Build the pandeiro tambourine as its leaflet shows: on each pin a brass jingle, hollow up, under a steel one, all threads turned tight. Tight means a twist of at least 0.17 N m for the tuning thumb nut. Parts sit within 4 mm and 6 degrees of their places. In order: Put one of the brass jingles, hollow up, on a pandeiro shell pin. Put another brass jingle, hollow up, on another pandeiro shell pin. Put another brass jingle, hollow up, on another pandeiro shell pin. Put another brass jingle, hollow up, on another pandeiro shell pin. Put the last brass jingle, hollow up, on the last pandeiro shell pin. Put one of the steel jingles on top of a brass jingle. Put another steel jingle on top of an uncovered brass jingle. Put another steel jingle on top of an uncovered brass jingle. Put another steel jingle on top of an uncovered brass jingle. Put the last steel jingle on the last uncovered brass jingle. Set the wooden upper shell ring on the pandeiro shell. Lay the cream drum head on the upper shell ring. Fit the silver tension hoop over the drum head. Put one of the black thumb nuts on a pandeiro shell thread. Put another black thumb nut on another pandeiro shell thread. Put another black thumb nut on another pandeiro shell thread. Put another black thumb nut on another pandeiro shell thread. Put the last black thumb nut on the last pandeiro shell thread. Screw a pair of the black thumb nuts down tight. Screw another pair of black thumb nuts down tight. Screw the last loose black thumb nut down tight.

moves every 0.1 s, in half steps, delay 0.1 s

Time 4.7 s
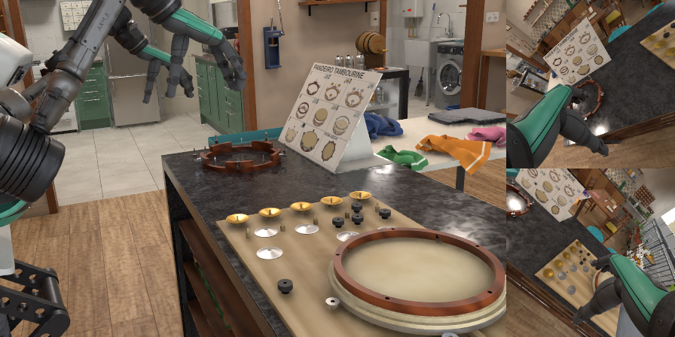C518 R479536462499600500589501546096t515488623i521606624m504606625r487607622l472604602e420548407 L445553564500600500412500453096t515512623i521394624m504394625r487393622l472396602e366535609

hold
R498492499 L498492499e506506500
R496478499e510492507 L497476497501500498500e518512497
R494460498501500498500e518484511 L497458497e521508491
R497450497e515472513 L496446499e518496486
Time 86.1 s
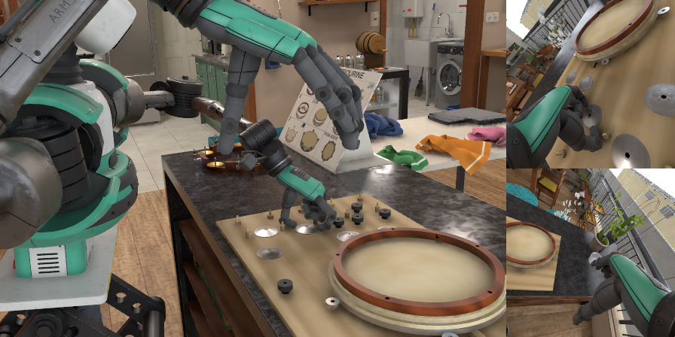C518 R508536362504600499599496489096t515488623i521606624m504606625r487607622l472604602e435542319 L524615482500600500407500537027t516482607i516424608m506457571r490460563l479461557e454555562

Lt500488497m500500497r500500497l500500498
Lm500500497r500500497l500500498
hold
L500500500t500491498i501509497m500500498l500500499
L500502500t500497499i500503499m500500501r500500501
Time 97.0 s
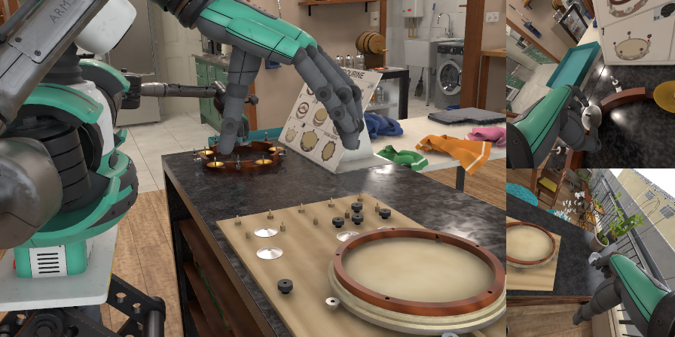C518 R508536362504600499599496489096t515488623i521606624m504606625r487607622l472604602e435542319 L484612652500600500467500406028t515483608i517424608m506455563r490457556l478458551e413549574

Lt501501500m500502507r500501503l500501503
Lt501500499m500502507r500502507l501502506
Lm500500506r500500504l500501503
Lm500500505r500500504l500500503
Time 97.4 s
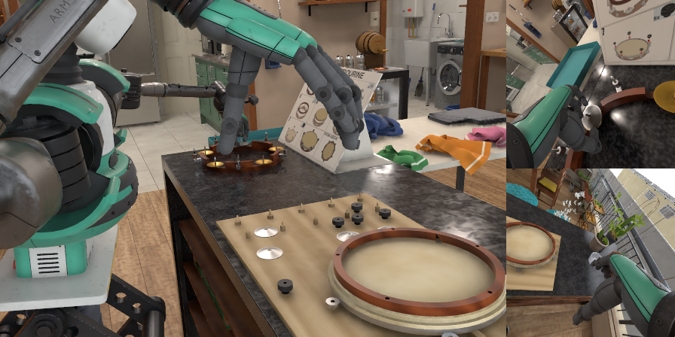C518 R508536362504600499599496489096t515488623i521606624m504606625r487607622l472604602e435542319 L484612652500600500467500406030t515485608i516422608m506457569r490459560l478460555e413549574

L501488498r500500502l500500502
L500468496500504500500r500500502l501501502
L502450488500508500500l501501502
L504438475500516500500r500500501
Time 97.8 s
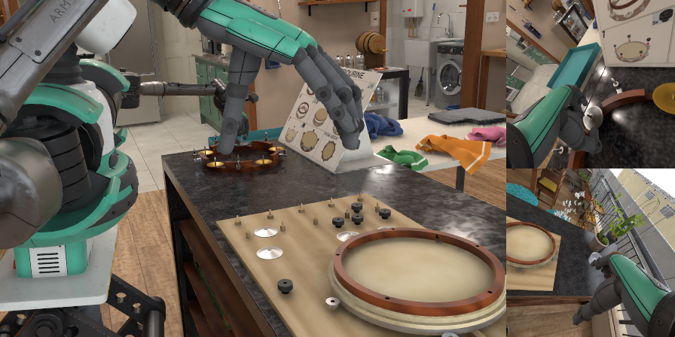C518 R508536362504600499599496489096t515488623i521606624m504606625r487607622l472604602e435542319 L484609652500600501466500406030t515484607i516422608m506457574r490459564l478461558e412549574

L505440455500522500500r500501501
L511454431500526500500
L518472410500530500500r500501501e451498494
Re507504499 L524488390498532499500e455504492
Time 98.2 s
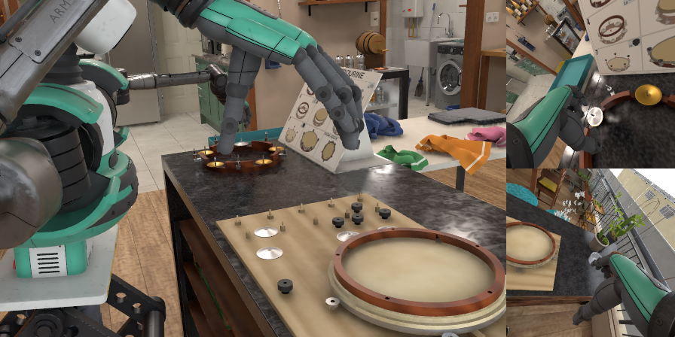C518 R508536362504600499599496489096t515488623i521606624m504606625r487607622l472604602e435542319 L486597643500600501453501412030t515484607i516421608m506457574r490459565l479461559e404547573

L528496379497534501500e459506492
Re493492501 L529498373497536501500
L527502372499536502500
L526500374497536501500
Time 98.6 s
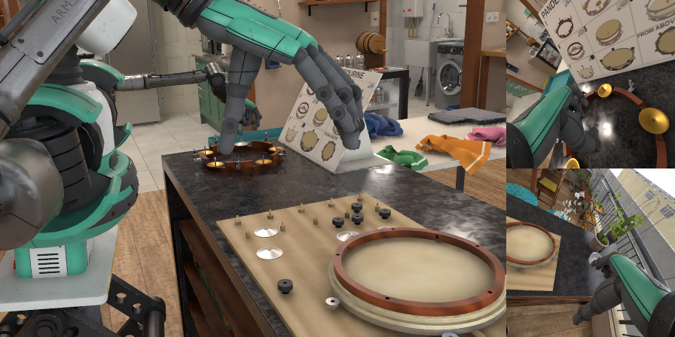C518 R508536362504600499599496489096t515488623i521606624m504606625r487607622l472604602e435543319 L492595618500600501432501426030t515484607i516421608m506457574r490460566l479461560e395547571

L526502374497534501500
L528502374497534501500
L529500373497536501500
L529500373497536501500
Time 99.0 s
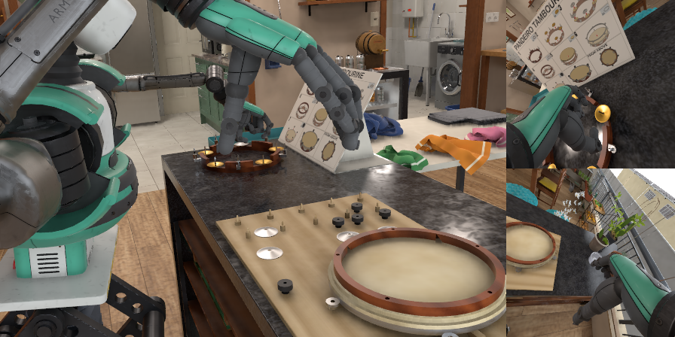C518 R508536362504600499599496489096t515488623i521606624m504606625r487607622l472604602e435542319 L498595591500600501416501446030t515484607i516421608m506457574r490460566l479461560e392547571

L526500374498534499500
L526500374498534499500
L528500374499534502500
L528498374499534502500
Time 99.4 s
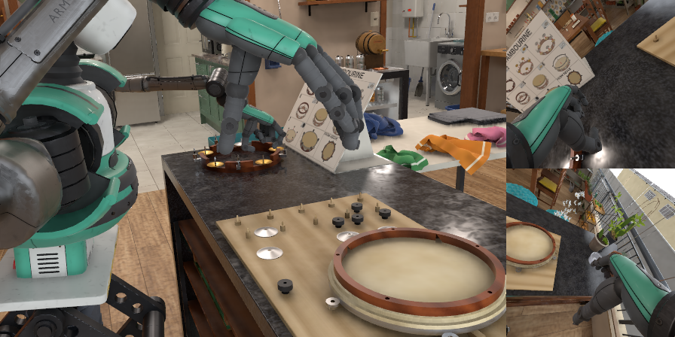C518 R508536362504600499599496489096t515488623i521606624m504606625r487607622l472604602e435542319 L504595564501600501405501469030t515484607i516421608m506457574r490460566l479461560e397546572

L527498376498536499500
L524500377498536499500
L521500380498536499500
L515498386499536502500e569496502
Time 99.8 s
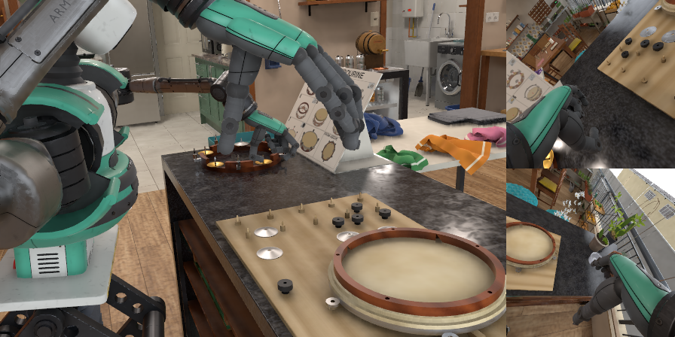C518 R508536362504600499599496489096t515488623i521606624m504606625r487607622l472604602e435542319 L510595537500600501400500495030t515484607i516421608m506457574r490460566l479461560e409547574

L506500390499534502500e564492498
L498500388498532499500
L480504388498530499500
L463504390498530499500
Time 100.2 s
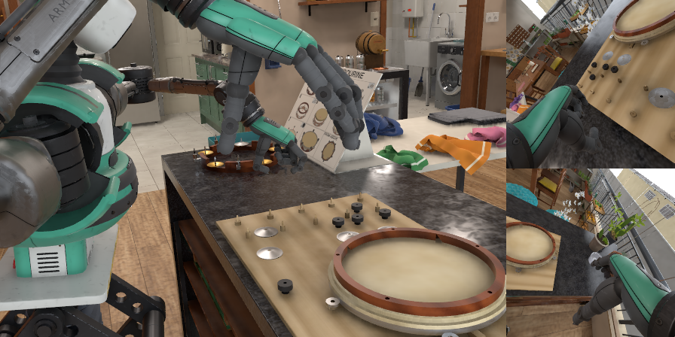C518 R508536362504600499599496489096t515488623i521606624m504606625r487607622l472604602e435542319 L512595512500600501402500521030t515484607i516421608m506457574r490460566l479461560e424547573

L456512395500530500500
L461524403500532500500e552504487
L475530419498528499500e552506482
L491528441497520501500e544508485
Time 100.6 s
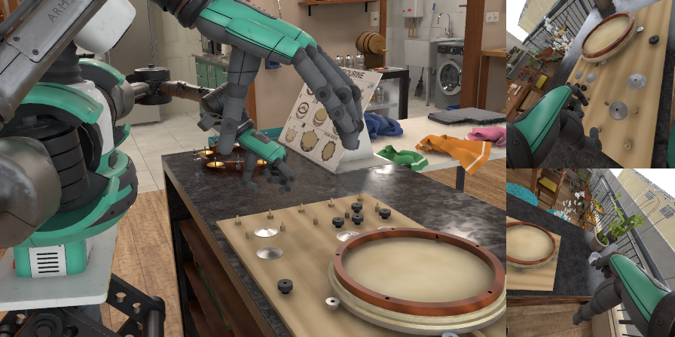C518 R508536362504600499599496489096t515488623i521606624m504606625r487607622l472604602e435542319 L504598489500600501410500543030t515484607i516421608m506457574r490460566l479461560e435548571

L498522465499510502500
L500508487500504500500
hold
hold
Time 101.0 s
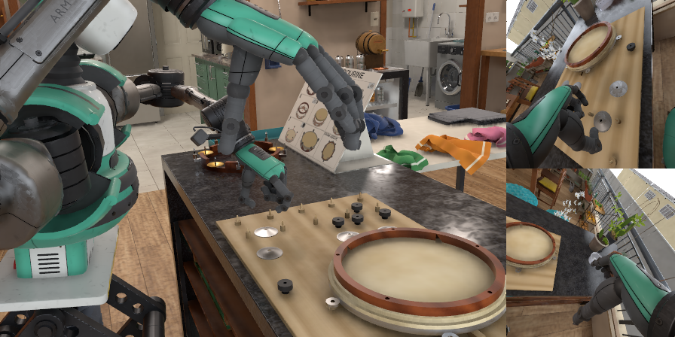C518 R508536362504600499599496489096t515488623i521606624m504606625r487607622l472604602e435542319 L503603480500600501414499551030t515484607i516421608m506457574r490460566l479461560e442549568

hold
L500500500
hold
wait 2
L499516502
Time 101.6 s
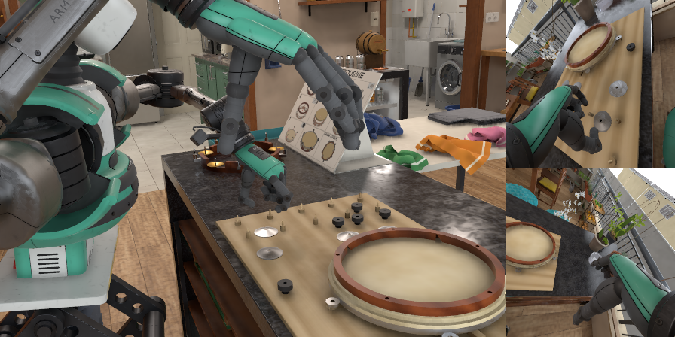C518 R508536362504600499599496489096t515488623i521606624m504606625r487607622l472604602e435542319 L503602481500600500414500551030t515484607i516421608m506457574r490460566l479461560e442549568

L499534502
L499544502
L500544500498500499500
L498538499
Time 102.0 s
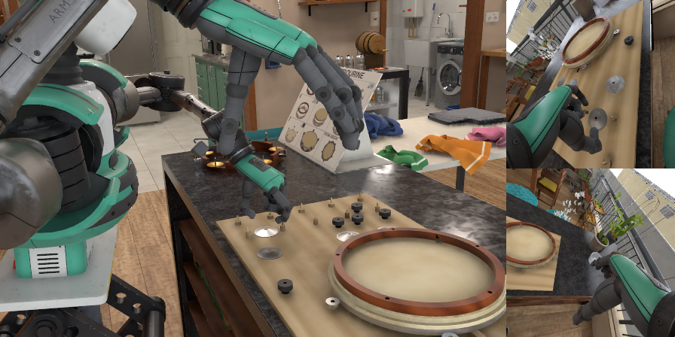C518 R508536362504600499599496489096t515488623i521606624m504606625r487607622l472604602e435542319 L503610481500600500414500551030t515484607i516421608m506457574r490460566l479461560e442551568

L499530502
L500516500
hold
hold
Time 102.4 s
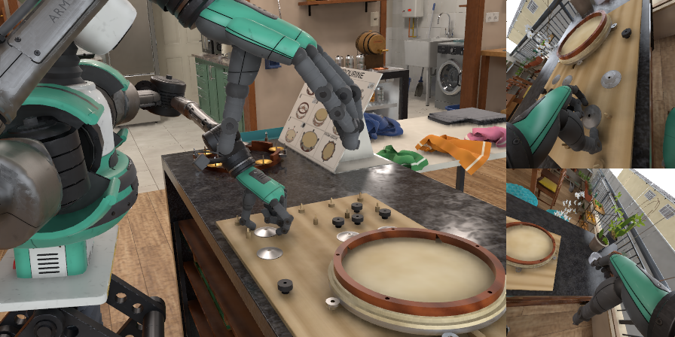C518 R508536362504600499599496489096t515488623i521606624m504606625r487607622l472604602e435542319 L503615481500600500414500551030t515484607i516422608m506457574r490460566l479461560e442554568

Lt501501500
hold
L500502500
L500504500
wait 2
Lt500497499i500502499
Lt501495499i501505499
hold
Lt501495500i501505500
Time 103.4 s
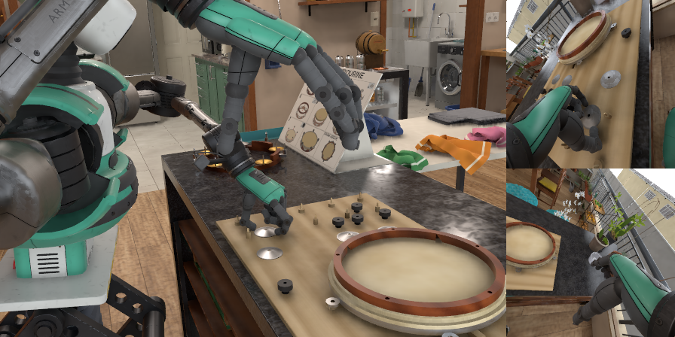C518 R508536362504600499599496489096t515488623i521606624m504606625r487607622l472604602e435542319 L503615481500600500414500551027t516483606i516424607m506457574r490460566l479461560e442554568

Lt500497500i500502500
Lt500493498i501506498m500500498r500499498l500499498
Lt500489497i501510496m500500497r500500497l501500497
Lt501488497i502512496m500500497r500500497l501499497
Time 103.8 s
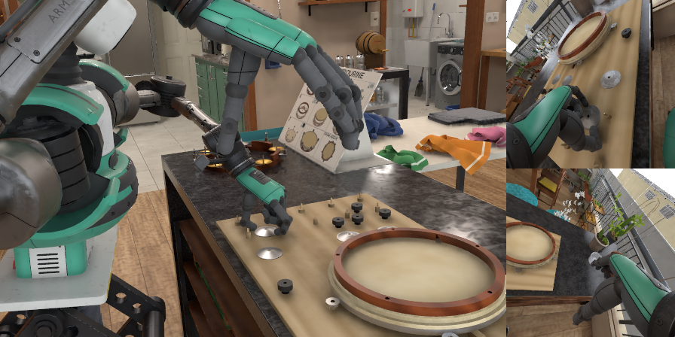C518 R508536362504600499599496489096t515488623i521606624m504606625r487607622l472604602e435542319 L503615481500600500414500551026t516481607i516424607m506457573r490459565l478461558e442555568

Lm500500497r500500497l501499497
Lm500500497r500500497
L500502500m500500497r500500497l500500498
Lm500500497r500500497l500500498
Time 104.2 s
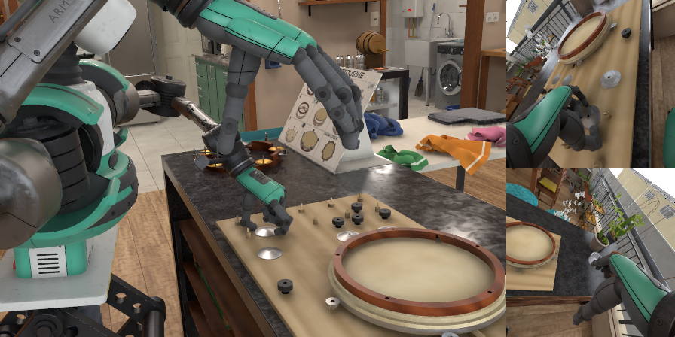C518 R508536362504600499599496489096t515488623i521606624m504606625r487607622l472604602e435542319 L503615481500600500414500552026t517481607i517424607m506457569r490460561l479460555e442554568

hold
L500498500m500500497r500499497l500499498
L500494500
L500488500m500500497l500499498
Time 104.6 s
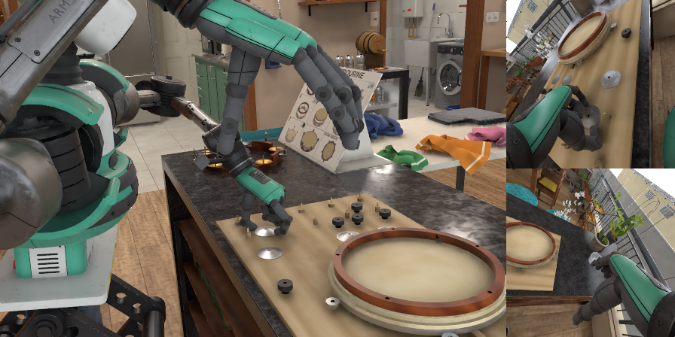C518 R508536362504600499599496489096t515488623i521606624m504606625r487607622l472604602e435542319 L503615481500600500414500552026t517481607i517424607m506457566r490459558l478459553e442554568

L500482500
L500478500m500499498r500499499l500499499
L499468502500498500500
L499456506500496500500
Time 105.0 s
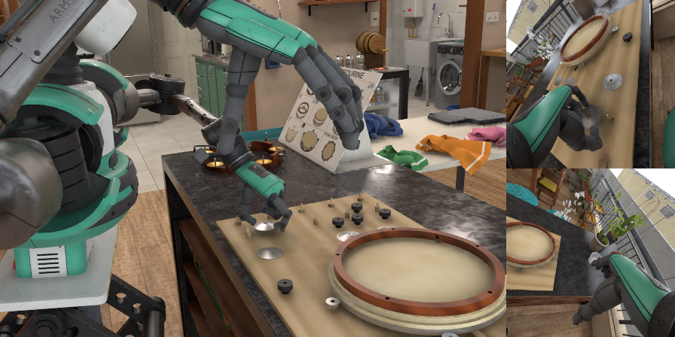C518 R508536362504600499599496489096t515488623i521606624m504606625r487607622l472604602e435542319 L502611481500600500414500551026t517481607i517424607m506456563r490458557l478458551e442553568

L497446514500486500500m500499500r500499499
L494444524500478500500
L498452542502472501500
L504464556502468501500
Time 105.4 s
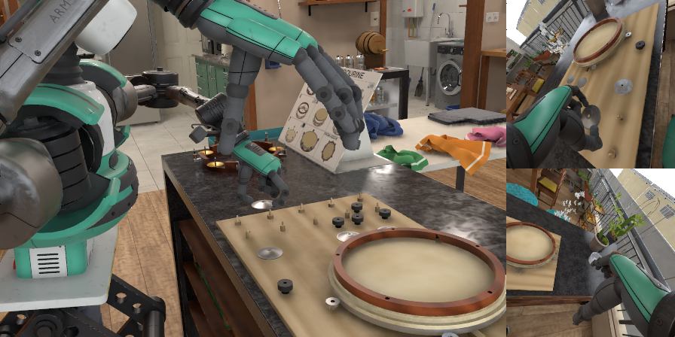C518 R508536362504600499599496489096t515488623i521606624m504606625r487607622l472604602e435542319 L502600485501600500409501541027t517481607i517424607m506455563r490457556l478458551e439550570

L511478569499464502500
L516488576500464500500
L520494583502464501500
L520496587502462501500
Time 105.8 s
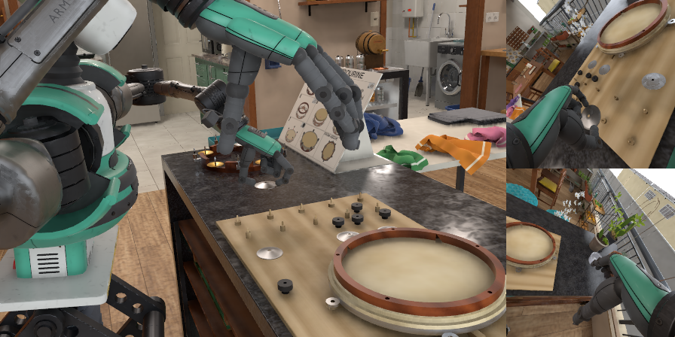C518 R508536362504600499599496489096t515488623i521606624m504606625r487607622l472604602e435542319 L504596500500600500401500515027t517481607i517424607m506455563r490457556l478458551e429548572

L517498588500462500500
L512498588500462500500
L505498589502462501500
L498498589502464501500
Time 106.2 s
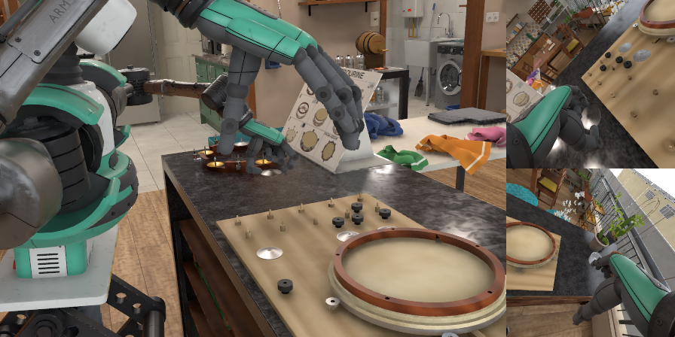C518 R508536362504600499599496489096t515488623i521606624m504606625r487607622l472604602e435542319 L507595520500600499401500486027t517481607i517424607m506455563r490457556l478458551e420548574

L493498587501464498500
L486498583501462498500
L479500579502462501500
L476500576502464501500
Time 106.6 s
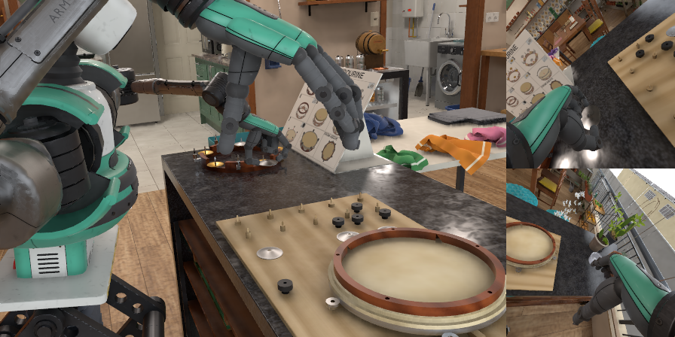C518 R508536362504600499599496489096t515488623i521606624m504606625r487607622l472604602e435542319 L505595538501600500409500459027t517481607i517424607m506455563r490457556l478458551e410547574

L472500575502464501500
L467500575500462500500
L460500576500462500500e455502492
L455500576500462500500e455506492
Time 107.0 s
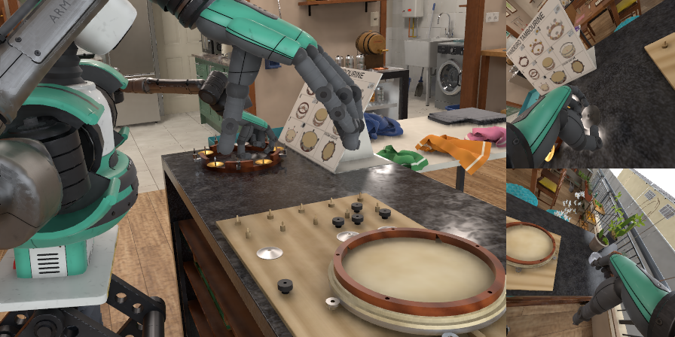C518 R508536362504600499599496489096t515488623i521606624m504606625r487607622l472604602e435542319 L498595555500600500423500436027t517481607i517424607m506455563r490457556l478458551e401546573

L454500578502462501500e458506489
L454498578502464501500
L453502577499464502500
L454502575500462500500t499489496
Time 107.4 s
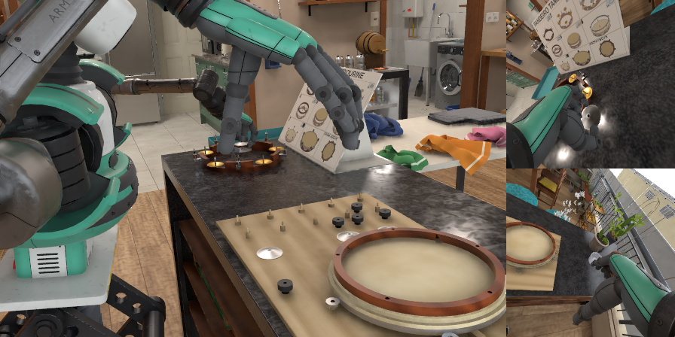C518 R508536362504600499599496489096t515488623i521606624m504606625r487607622l472604602e435542319 L488595571500600500444500417027t517481607i517424607m506455563r490457556l478458551e391547570

L455500576502462501500
L454500578502464501500
L454500578500462500500
L454500578500462500500e483504493
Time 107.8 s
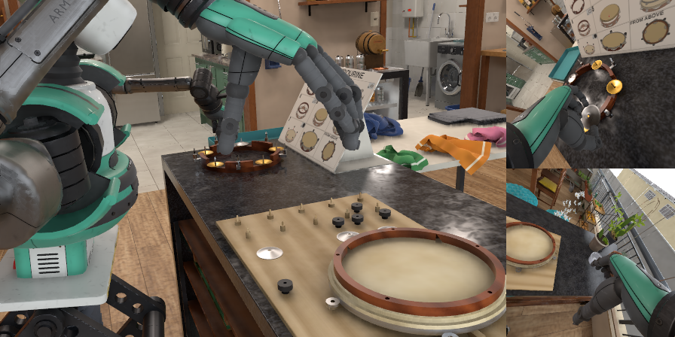C518 R508536362504600499599496489096t515488623i521606624m504606625r487607622l472604602e435542319 L478595588500600500469500405026t517481607i517424608m506455563r490457556l478458551e384546568

L454500578502462501500e487506495
L454500578502464501500e493502496
L453500577501464503500e498502499
L453500577500462500500
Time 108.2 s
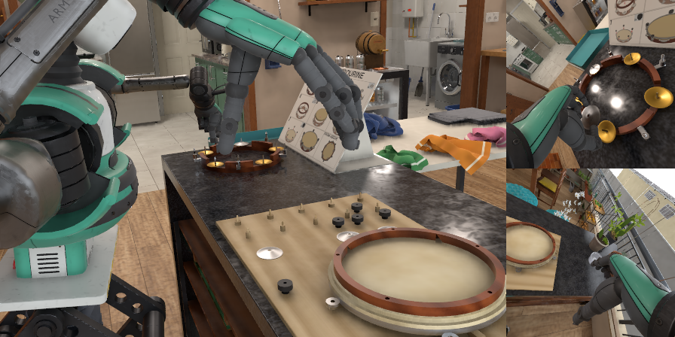C518 R508536362504600499599496489096t515488623i521606624m504606625r487607622l472604602e435542319 L467596605500600500497500400026t517481607i517424608m506455563r490457556l478458551e382547567

L457500577500462500500
L458504575502464501500
L463504575502464501500
L466506573502466501500
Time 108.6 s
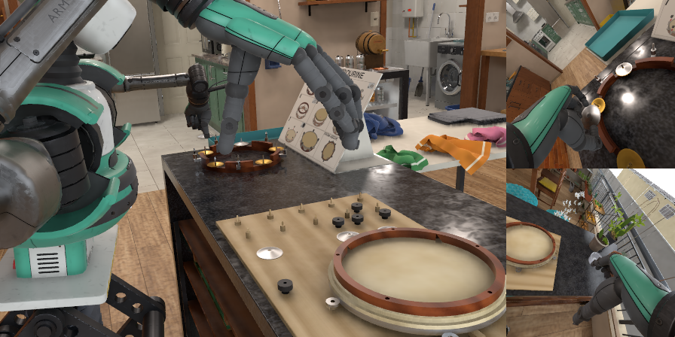C518 R508536362504600499599496489096t515488623i521606624m504606625r487607622l472604602e435542319 L458596621500600500524500403026t517481607i517424608m506455563r490457556l478458551e383547567

L477508556502474501500
L485506537502484501500
L492502519502492501500
hold
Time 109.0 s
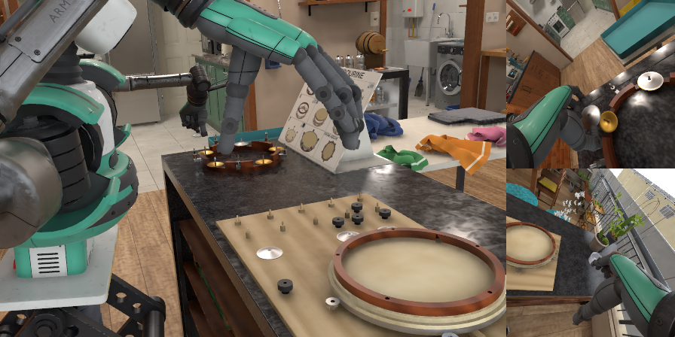C518 R508536362504600499599496489096t515488623i521606624m504606625r487607622l472604602e435542319 L453598632499600500541500409026t517481607i517424608m506455563r490457556l478458551e387547569

hold
hold
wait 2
L500500500
hold
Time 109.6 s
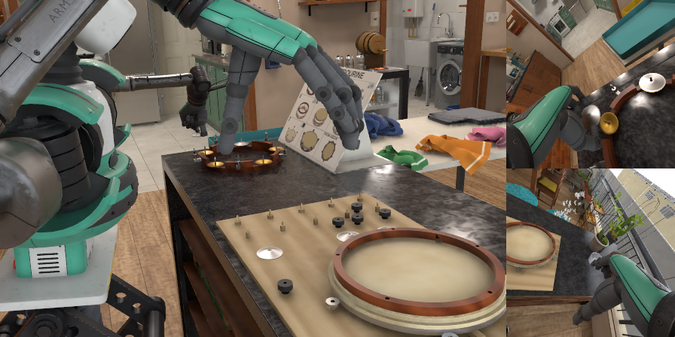C518 R508536362504600499599496489096t515488623i521606624m504606625r487607622l472604602e435542319 L453598632499600501541501409026t517481607i517424608m506455563r490457556l478458551e387547569

hold
L511520497
L519540494
L518546496
L510540498
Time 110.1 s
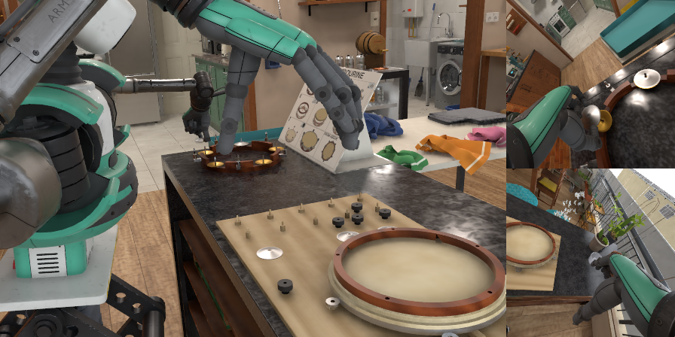C518 R508536362504600499599496489096t515488623i521606624m504606625r487607622l472604602e435542319 L455603631499600501541501409026t517481607i517424608m506455563r490457556l478458551e389547570

L505530498
L501522498
L498522499
L500520500
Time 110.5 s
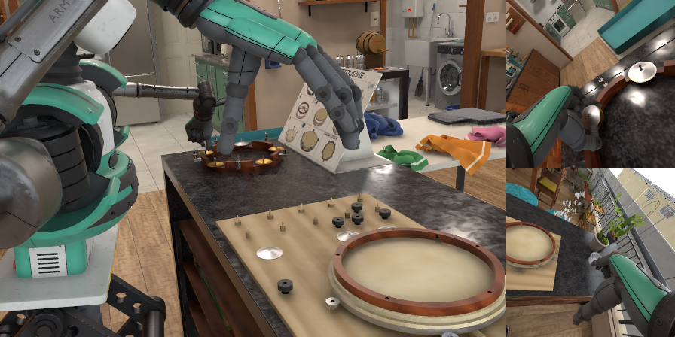C518 R508536362504600499599496489096t515488623i521606624m504606625r487607622l472604602e435542319 L456610631499600501541501409026t517481607i517424608m506455563r490457556l478458551e391547570

L500512500
L500504500
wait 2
Lt500494498i501506498
Lt501500500i500501500
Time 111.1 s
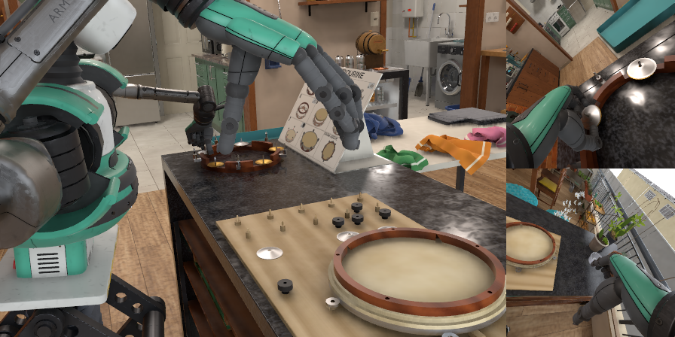C518 R508536362504600499599496489096t515488623i521606624m504606625r487607622l472604602e435542319 L456612631499600501541501409026t517481607i517424608m506455563r490457556l478458551e392547571

Lt499501500i500499500
Lt499502501i500498500
Lt499503501i499497501
Lm500501505r500500503l501502502
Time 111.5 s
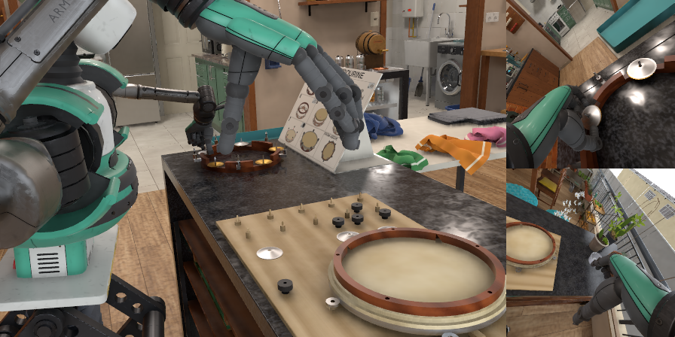C518 R508536362504600499599496489096t515488623i521606624m504606625r487607622l472604602e435542319 L456612631499600501541501409028t516482607i517423608m506455563r490457556l478458551e392547571

Lt500502500m500502507r500501503l501503504
Lm500502507r500502507l500501504
Li500500499m500500506r500501504l500501503
Lm500500505
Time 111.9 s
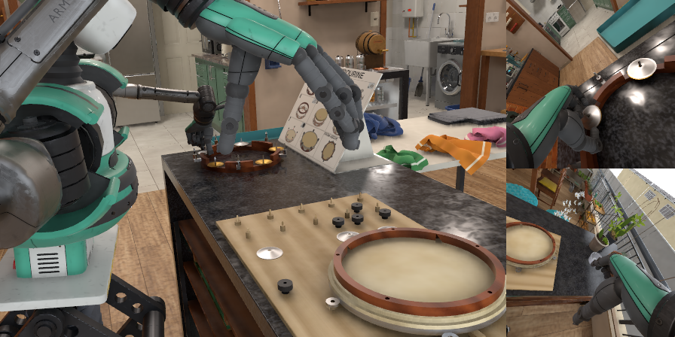C518 R508536362504600499599496489096t515488623i521606624m504606625r487607622l472604602e435542319 L456612631499600501541501409031t516485608i516421609m506457569r490459560l479460554e392547571

L501490498500502500500r500500502l500500502
L502470496500504500500l500500502
L504450488500510500500r500500502e482506495
L506436476500518500500r500500502l501500502
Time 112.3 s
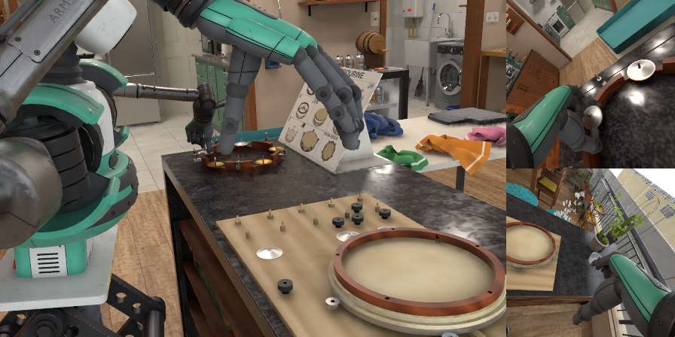C518 R508536362504600499599496489096t515488623i521606624m504606625r487607622l472604602e435542319 L456609631499600501540501408031t516485608i516421608m506457574r490459563l478461557e391547570

L513440462500526500500
L524456447500530500500
L535472433500532500500r500501501l500500501
L543486419499534502500
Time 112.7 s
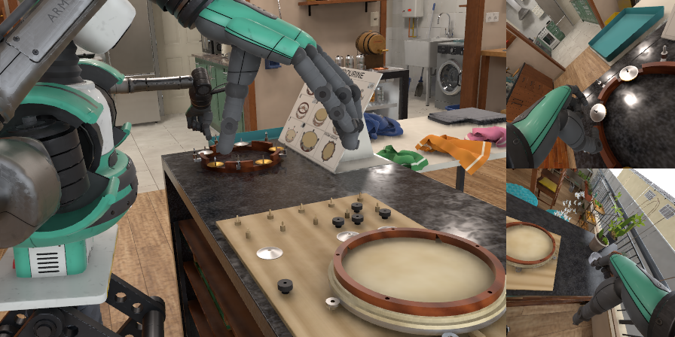C518 R508536362504600499599496489096t515488623i521606624m504606625r487607622l472604602e435542319 L460597623500600501523501403031t516485608i516421608m506457574r490459565l479461559e385547568

L550494409497536501500
L552498405498536499500
L553500404498536499500
L551500403498538499500e515508506
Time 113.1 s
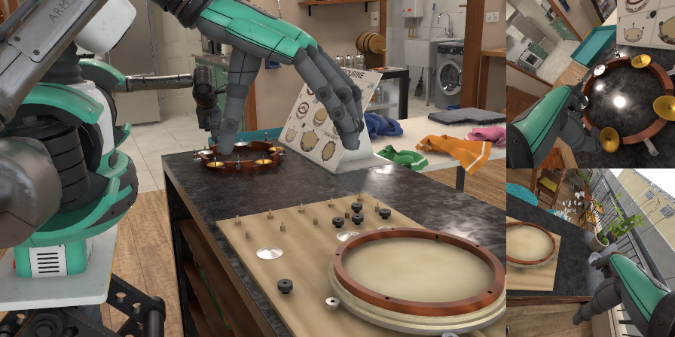C518 R508536362504600499599496489096t515488623i521606624m504606625r487607622l472604602e435542319 L470595604500600501497501400031t516485608i516421608m506457574r490460566l479461559e384546568

L553498404500538500500
L553498404500536500500
L551498403497536501500
L550498404497538501500
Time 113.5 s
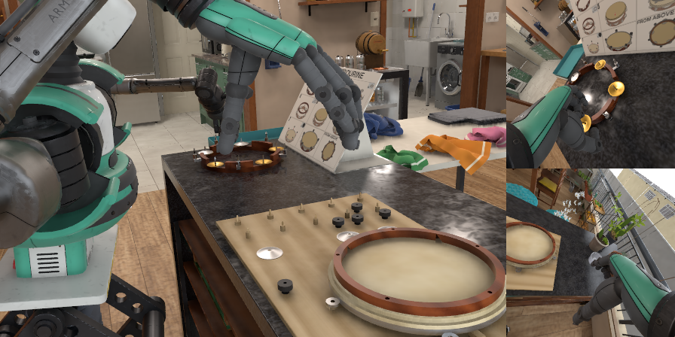C518 R508536362504600499599496489096t515488623i521606624m504606625r487607622l472604602e435542319 L482595584500600502469502405031t516485608i516421608m506457574r490460566l479461559e389547570

L552498405498538499500
L553498404498536499500
L553500404500536500500
L550500404500536500500
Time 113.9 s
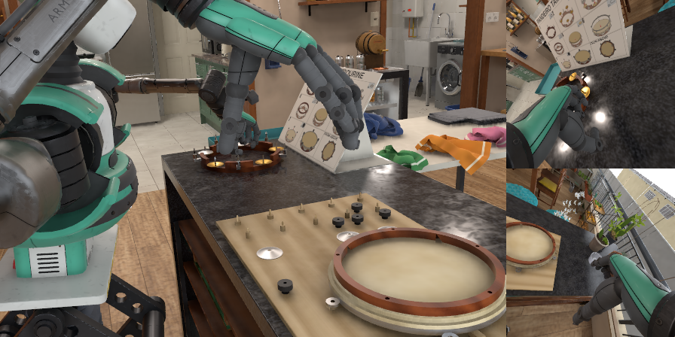C518 R508536362504600499599496489096t515488623i521606624m504606625r487607622l472604602e435542319 L493595563500600501444501417031t516485608i516421608m506457574r490460566l479461559e399547573

L548498405498536499500
L542498403498538499500
L534498401498538499500
L525498400498536499500
